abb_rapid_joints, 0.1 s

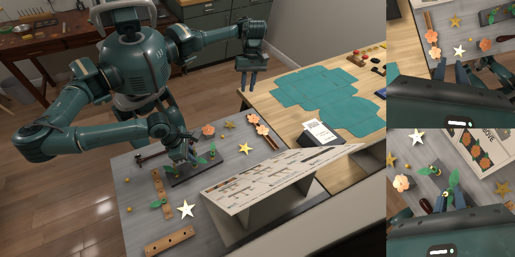R joints 105 38 -102 109 -88 58 21, 484 -59 97, 29 36 -89, 78 -63 0, 18. L joints 98 71 -70 116 -78 92 9, 420 273 192, 28 -22 -93, -63 -77 0, 22. Torso joints 288. Base. Camera 749 -252 694, -49 36 -79, 62 78 -2
T_ROB_R: MoveAbsJ [105.5,38.3,-101.7,108.7,-88.4,58.2,20.8], vmax, fine, tool0;
T_ROB_R: g_MoveTo 17.9;
T_ROB_L: MoveAbsJ [97.7,70.6,-70.4,116.3,-78.4,92.2,9.2], vmax, fine, tool0;
T_ROB_L: g_MoveTo 22.2;
Set_torso [287.9];
Set_base [0.0,0.0,0.0];

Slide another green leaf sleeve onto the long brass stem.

T_ROB_R: MoveAbsJ [103.9,38.1,-103.3,108.7,-90.5,57.1,21.4], vmax, fine, tool0;
T_ROB_R: g_MoveTo 9.9;
T_ROB_L: MoveAbsJ [97.7,70.5,-70.4,116.3,-78.4,92.2,9.2], vmax, fine, tool0;
